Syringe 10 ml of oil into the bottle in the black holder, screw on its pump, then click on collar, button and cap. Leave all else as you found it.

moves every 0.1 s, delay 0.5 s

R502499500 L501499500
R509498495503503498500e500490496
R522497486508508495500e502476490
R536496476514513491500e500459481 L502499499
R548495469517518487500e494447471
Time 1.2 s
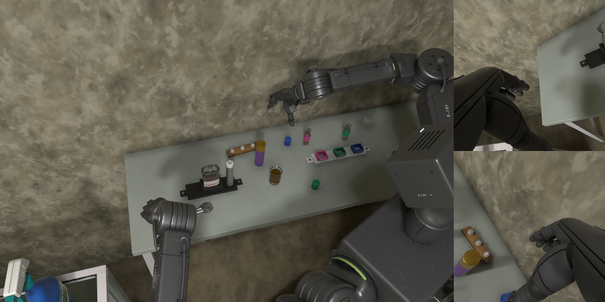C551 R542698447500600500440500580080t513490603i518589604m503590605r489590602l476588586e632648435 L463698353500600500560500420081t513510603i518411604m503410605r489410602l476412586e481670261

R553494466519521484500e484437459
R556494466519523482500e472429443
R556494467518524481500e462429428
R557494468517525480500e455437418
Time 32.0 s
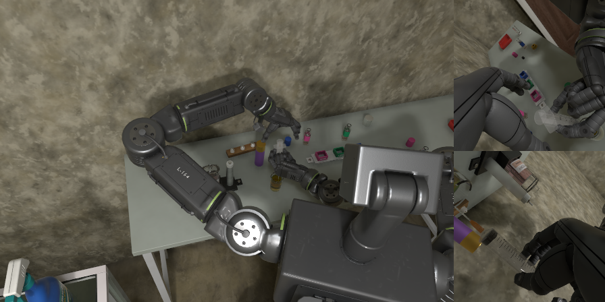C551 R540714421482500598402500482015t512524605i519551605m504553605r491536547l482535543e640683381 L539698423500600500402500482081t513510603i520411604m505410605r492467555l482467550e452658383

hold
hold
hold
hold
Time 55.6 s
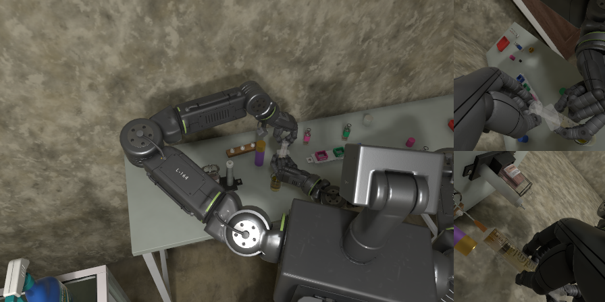C551 R540713416482499598402499482011t510525605i520549605m503549605r491536547l482535543e640683381 L540697418500600500402500482001t513467603i517446605m505459604r491464547l482465543e451657382

hold
Rt512544473i495473484 L501494499
L501493499
L501492498
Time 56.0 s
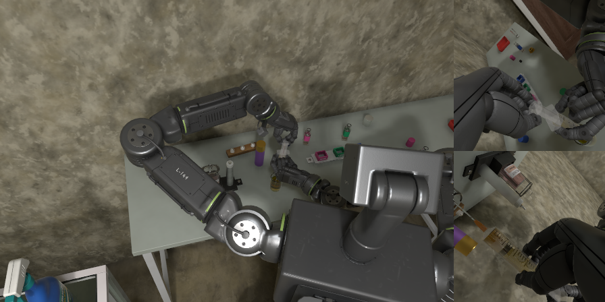C551 R540713416482499598402499482011t510525605i520549605m503549605r491536547l482535543e640683381 L540697418500600500402500482001t513466603i517447605m505459604r491464547l482465543e452657382

hold
L501493498m499501499
hold
L501493499
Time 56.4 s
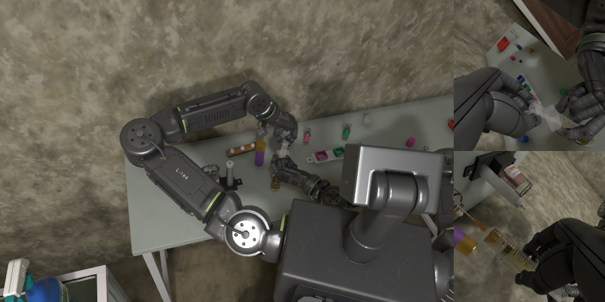C551 R540713416482499598402499482011t511525604i519549605m503549605r491536547l482535543e640684381 L540696418500600500402500482001t513466603i517447605m505459604r491464547l482465543e452657382

Lt504477488i500519492m500509494
hold
L501494498
Rt509537477i495473483m501482488 L501494498t503478488i499514495
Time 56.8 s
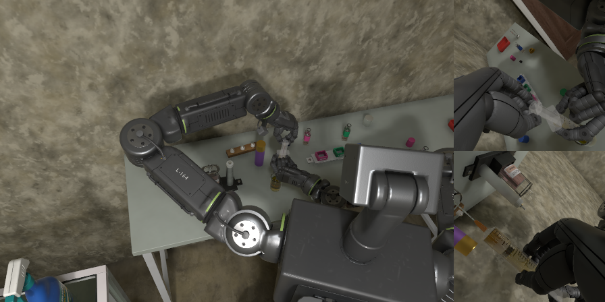C551 R540713416482499598402499482011t510525604i519549605m503549605r491536547l482535543e640683381 L540696418500600500402500482001t513466603i517446605m505459604r491464547l482465543e452656382

Rt505527484i495474484m500489492 L500502498t502485492m500502499
L501499498t499510505i501497502m501491506r501502508l501502507
Rm500491495 Lt499508505i501501501m501492506
Rt505529483 Li501503501
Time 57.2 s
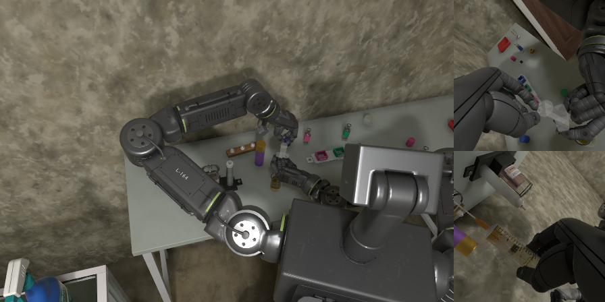C551 R540713416482500598402500482000t515536601i519544603m504543602r491536547l482535543e640683381 L541694418500600500402500482000t514459600i518453603m504465600r491464547l482465543e452656382

Rt505529482i494475484m499491494 L501499499t498503502i500505500
Rt505530482 Li500506500l500500501
Lt499500500i499504499m500499501
Li499504498r500500498l500500499
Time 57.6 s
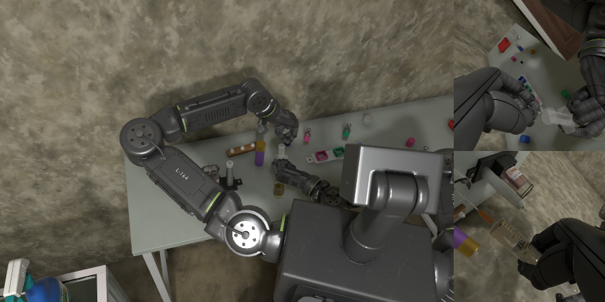C551 R540714416482500598402500482000t515536601i519543603m505540601r491536547l482535543e640684381 L540694417500600500402500482000t515459601i519451605m505464601r492466551l482467546e452656382

Lt499499500
Lt499502501i500501499m501495502
R501500498501500501500 L501497498t498512501i500493500m501486502r499500500
R501500497t504530482 L501495498t498522501i501486500m501481502r500500502l500500501
